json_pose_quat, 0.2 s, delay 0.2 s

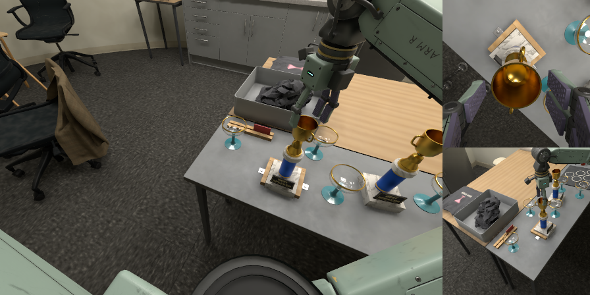R 662 2 1033, 0 0 -100, 73 -69 0, 69. Base. Camera 228 34 1338, 61 29 -74, 43 -90 0
{"arm": {"position": [0.662, 0.002, 1.033], "rotation": [0.001, 0.919, 0.395, 0.001], "gripper": 0.069}, "base": [0.000, 0.000, 0.000]}

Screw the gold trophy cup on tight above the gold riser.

{"arm": {"position": [0.662, 0.002, 1.015], "rotation": [0.001, 0.883, 0.469, 0.001]}}
